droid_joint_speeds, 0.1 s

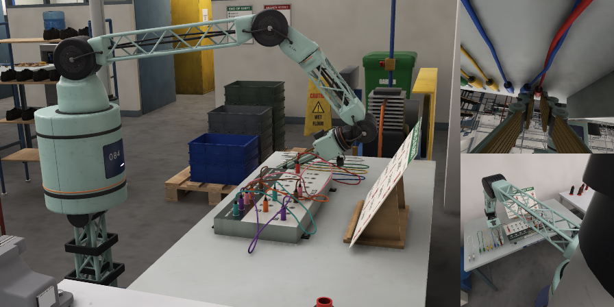R joints -18 79 64 15 96 10, 657 297 26, -87 0 -50, 1 -100 0, 14. Torso joints 235. Base. Camera 1190 -1620 633, -35 90 -26, 94 35 -4

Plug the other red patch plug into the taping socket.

[0.00, 0.00, 0.00, 0.00, 0.00, 0.00, 1.00, 0.000, 0.000, 0.000, 0.00]
